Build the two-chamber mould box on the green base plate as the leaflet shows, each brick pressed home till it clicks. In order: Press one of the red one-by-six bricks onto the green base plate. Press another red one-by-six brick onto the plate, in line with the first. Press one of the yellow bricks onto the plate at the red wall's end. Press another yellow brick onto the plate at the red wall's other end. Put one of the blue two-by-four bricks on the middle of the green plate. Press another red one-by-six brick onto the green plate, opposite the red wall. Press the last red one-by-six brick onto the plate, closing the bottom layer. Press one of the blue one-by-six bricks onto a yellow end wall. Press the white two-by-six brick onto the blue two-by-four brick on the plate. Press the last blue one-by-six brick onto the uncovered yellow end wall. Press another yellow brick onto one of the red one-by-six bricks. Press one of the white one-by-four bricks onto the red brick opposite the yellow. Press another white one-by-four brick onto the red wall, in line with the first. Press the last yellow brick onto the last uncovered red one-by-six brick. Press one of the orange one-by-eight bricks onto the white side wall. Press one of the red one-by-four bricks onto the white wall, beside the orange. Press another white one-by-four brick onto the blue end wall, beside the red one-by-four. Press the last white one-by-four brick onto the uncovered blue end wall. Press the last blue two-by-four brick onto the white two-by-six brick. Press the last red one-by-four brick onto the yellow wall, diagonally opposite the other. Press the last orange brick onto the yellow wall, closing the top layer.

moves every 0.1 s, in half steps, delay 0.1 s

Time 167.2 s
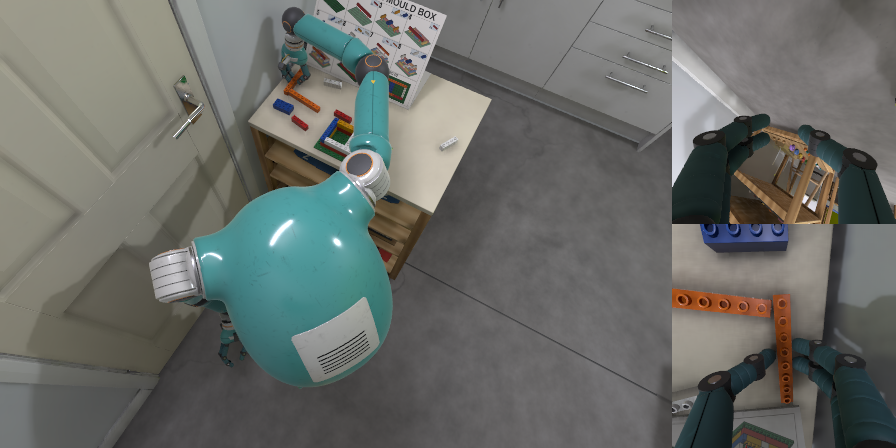C566 R472764503494600503412493546016t500483645i512515647m488515647e530704451 L413900283505566425579543544030t500524646i512477647m488477647e404787321

R497498501t500512496i500490497m500490497
R497498501t500522489i500481492m500481492
R497498501t500529483i500475488m500475488
R497500501t500527484i500477489m500477489
R497500501t500526485
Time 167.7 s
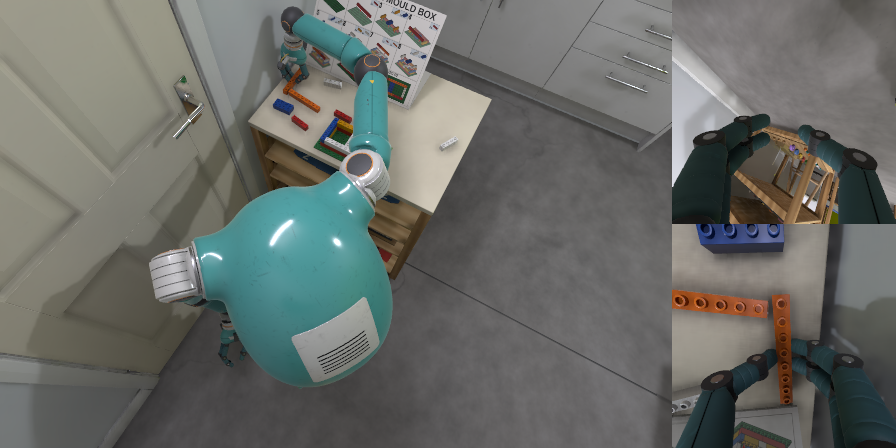C566 R471764503494600503412493546009t500487644i512513646m488513646e529704451 L413900283505566425579543544030t500524646i512477647m488477647e404787321

Rt500525486i500478490
R499498502m500478490
Rt500525487i500479490
Rt500524487
R498488499
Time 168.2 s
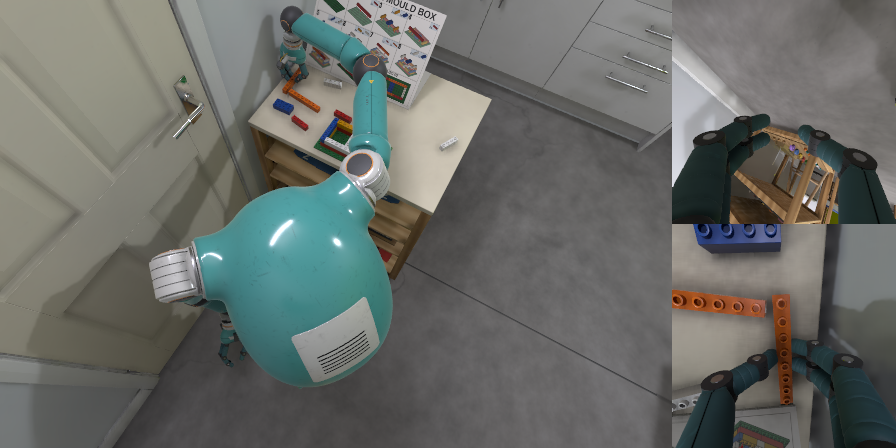C566 R471764504494600503412493546009t500487644i512513646m488513646e528704451 L413900283505566425579543544030t500524646i512477647m488477647e404787321

R501476498499494502500
R504464493499482502500
R509456487502470501500
R515454474502454501500e531472496
R523458464500442500500
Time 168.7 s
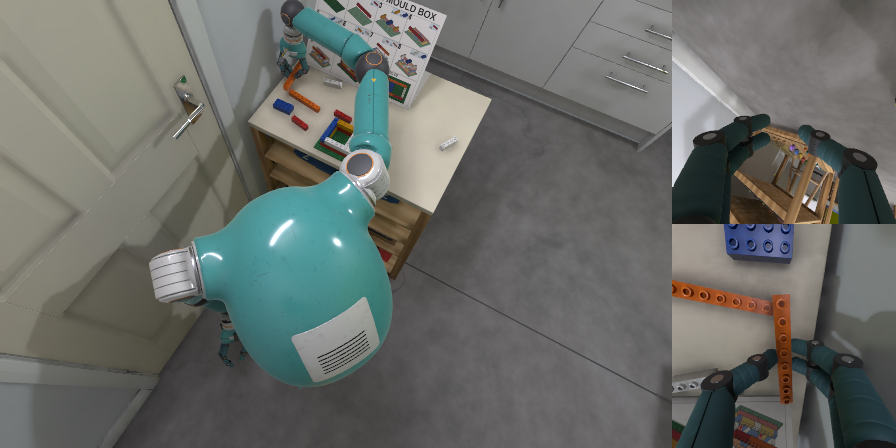C566 R472755501493600502405493531009t500487644i512513646m488513646e533699450 L413900283505566425579543544030t500524646i512477647m488477647e404787321

R527466456500436500500
R529476452500430500500
R530482450500428500500
R530486450500428500500
R530492450500428500500e541488485
